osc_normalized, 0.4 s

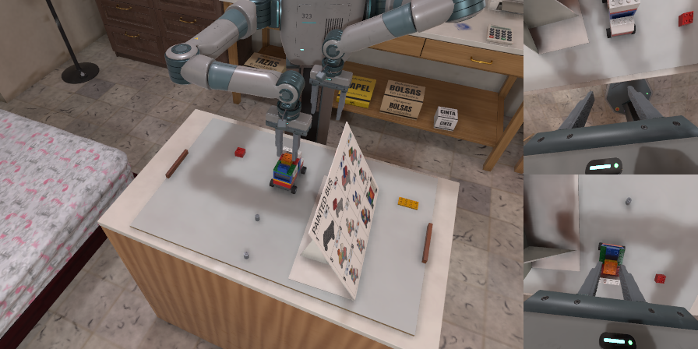R 584 -128 1015, 0 0 -100, -38 -93 0, 41. L 394 12 1032, 0 0 -100, -38 -93 0, 80. Base. Camera 1431 -167 1876, -66 -4 -75, -3 100 -2

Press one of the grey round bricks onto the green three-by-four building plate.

[0.436, -0.261, -0.048, -0.009, -0.003, 0.154, 0.41, 0.000, 0.000, 0.000, 0.000, 0.000, 0.000, -0.26, 0.000, 0.000, 0.000]
